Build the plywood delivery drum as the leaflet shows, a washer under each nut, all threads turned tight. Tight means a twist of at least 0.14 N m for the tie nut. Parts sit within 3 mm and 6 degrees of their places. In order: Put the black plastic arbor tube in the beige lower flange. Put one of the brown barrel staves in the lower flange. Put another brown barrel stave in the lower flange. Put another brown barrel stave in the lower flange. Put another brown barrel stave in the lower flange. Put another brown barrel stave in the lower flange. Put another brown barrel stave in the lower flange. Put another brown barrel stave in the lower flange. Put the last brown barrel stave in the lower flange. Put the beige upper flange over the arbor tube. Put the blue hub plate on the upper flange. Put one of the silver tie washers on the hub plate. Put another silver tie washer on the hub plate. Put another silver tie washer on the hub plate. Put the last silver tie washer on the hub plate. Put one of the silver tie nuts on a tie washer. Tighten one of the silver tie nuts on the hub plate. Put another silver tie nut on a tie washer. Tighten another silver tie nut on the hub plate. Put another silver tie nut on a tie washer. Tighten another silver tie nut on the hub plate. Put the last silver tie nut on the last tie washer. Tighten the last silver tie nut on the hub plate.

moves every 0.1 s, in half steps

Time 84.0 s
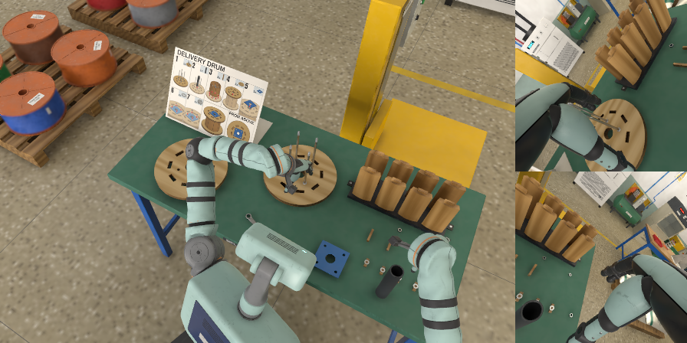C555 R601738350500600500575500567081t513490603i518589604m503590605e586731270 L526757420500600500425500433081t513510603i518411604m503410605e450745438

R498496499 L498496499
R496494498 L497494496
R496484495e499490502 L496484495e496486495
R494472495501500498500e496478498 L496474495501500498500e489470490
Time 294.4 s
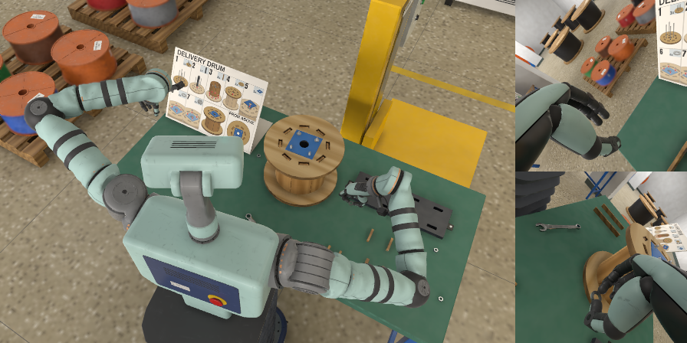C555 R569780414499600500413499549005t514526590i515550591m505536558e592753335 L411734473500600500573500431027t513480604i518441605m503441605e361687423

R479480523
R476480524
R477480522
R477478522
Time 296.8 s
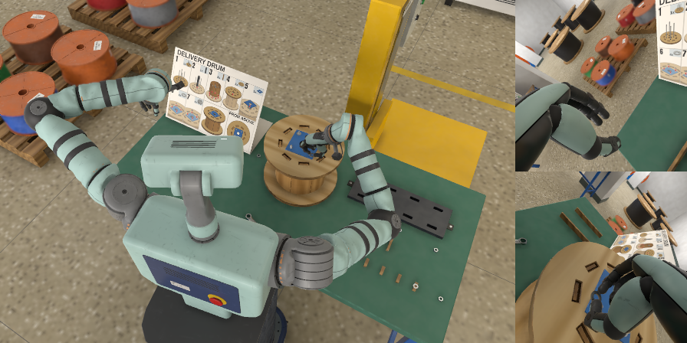C555 R538763450500600500413500549005t514526590i515550591m505536558e581748378 L411734473500600500573500431027t513480604i518441605m503441605e361687423

R476502524
R476502524
R476504526
R476504526
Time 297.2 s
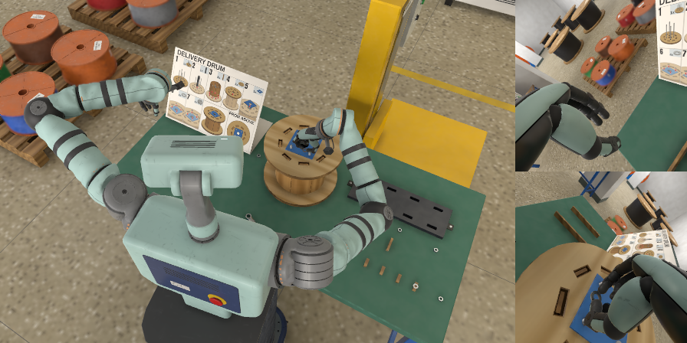C555 R534764455500600499413500549004t514526590i515550591m505536558e576748384 L411734473500600500573500431027t513480604i518441605m503441605e361687423

R476504524
R476506524
R476504524
R477504522
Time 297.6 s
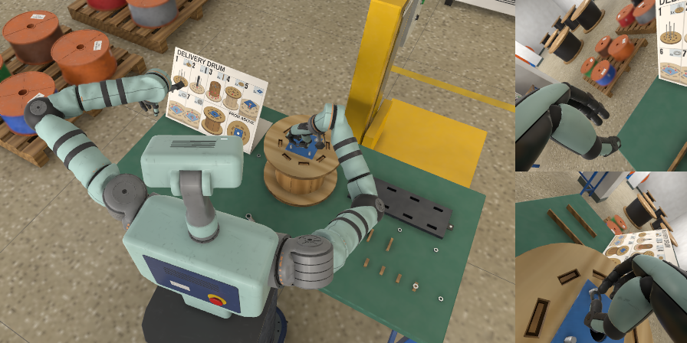C555 R528766462500600499413500549004t514526590i515550591m505536558e571747389 L411734473500600500573500431027t513480604i518441605m503441605e361687423

R480502521
R489500512
hold
hold
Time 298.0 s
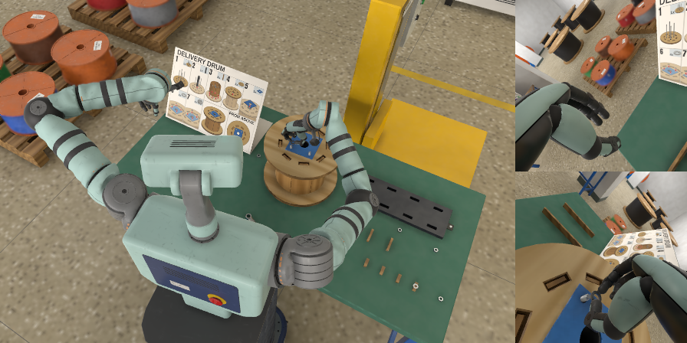C555 R525767466500600500413500549004t514526590i515550591m505536558e569746392 L411735473500600500573500431027t513480604i518441605m503441605e361687423

hold
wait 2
R502498496
hold
hold
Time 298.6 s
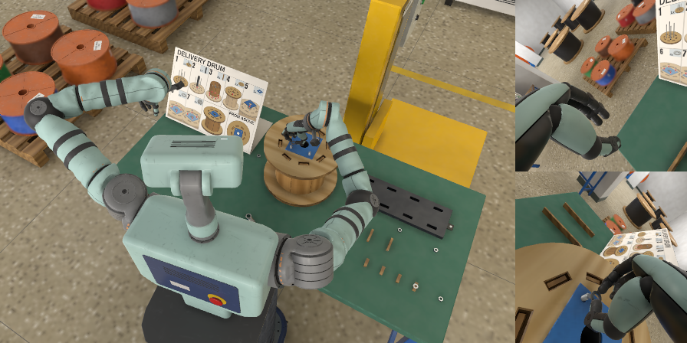C555 R525767466500600500413500549004t514526590i515550591m505536558e569747391 L411734473500600500573500431027t513480604i518441605m503441605e361687423

R498504495
R495512493
R494512495
R496508498
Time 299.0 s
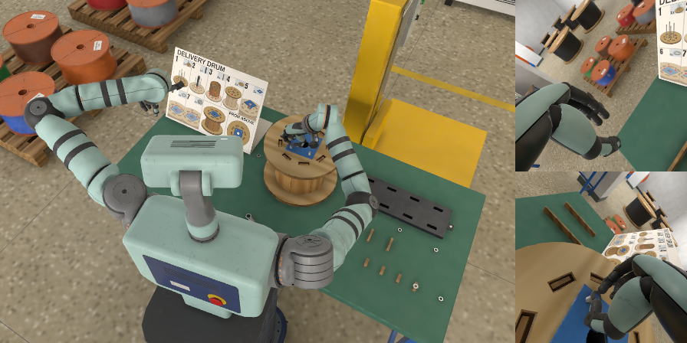C555 R524770465500600500413500549004t514526590i515550591m505536558e568748391 L411734473500600500573500431027t513480604i518441605m503441605e361687423

hold
Rt501502500
hold
hold
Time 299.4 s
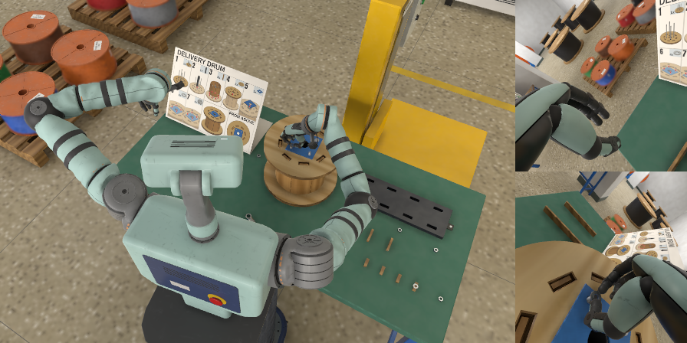C555 R524770465500600500413500549004t515526590i515550591m505536558e568748391 L411734473500600500573500431027t513480604i518441605m503441605e361687423

R499498497
hold
R498500499
hold
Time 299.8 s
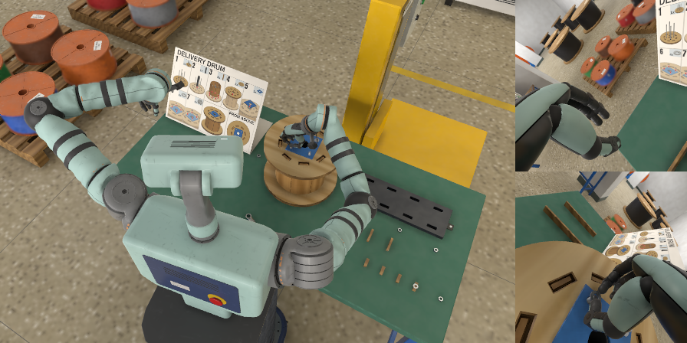C555 R523771466500600500413500549004t515526591i515550591m505536558e568749391 L411734473500600500573500431027t513480604i518441605m503441605e361687423

R500498500
R501498498
R502500496
R502502496
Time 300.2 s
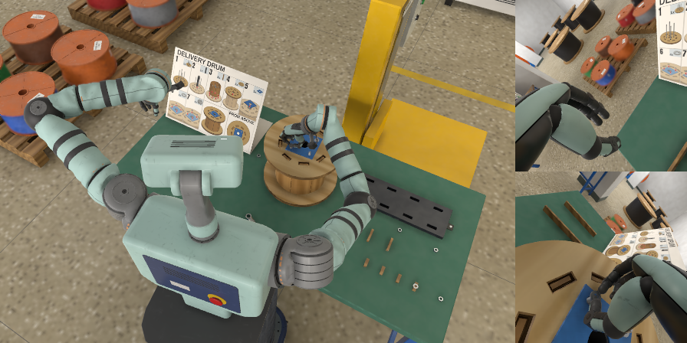C555 R523771466500600500413500549004t515526591i515550591m505536558e568749391 L411734473500600500573500431027t513480604i518441605m503441605e361687423

R500502496
R500502496
R502504496
R501506498
